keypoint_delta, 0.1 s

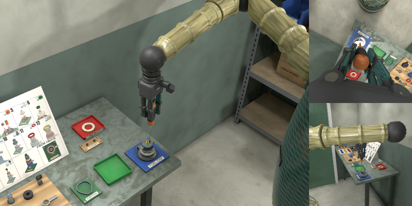R 25 948 1078, 2 100 -1, -58 0 -82, 31. Camera 1201, 3 64 76, 100 -4 0

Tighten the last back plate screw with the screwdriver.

R499499499479501501523500501
